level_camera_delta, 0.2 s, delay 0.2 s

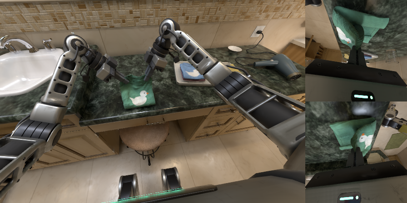R -30 310 406, -44 89 -14, 33 1 -94, 3. L -124 312 388, 62 77 13, -18 -3 98, 3. Base. Head -8 50. Camera 430, 0 77 64, 100 0 0

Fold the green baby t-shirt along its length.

R493530529498500499497 L492530530495500498502 B500500500 E500501
